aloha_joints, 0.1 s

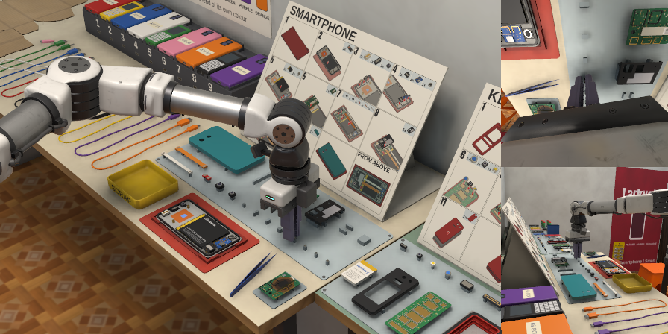R joints -17 90 97 88 90 83 23, 743 -257 23, 0 0 -100, 100 -7 0, 6. Torso joints 620. Camera -232 -897 949, 67 49 -56, 57 -82 -5
[-0.292, 1.569, 1.702, 1.533, 1.563, 1.440, 0.400, 0.05, 0.620]

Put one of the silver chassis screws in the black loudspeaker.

[-0.290, 1.562, 1.708, 1.530, 1.569, 1.434, 0.427, 0.07, 0.620]
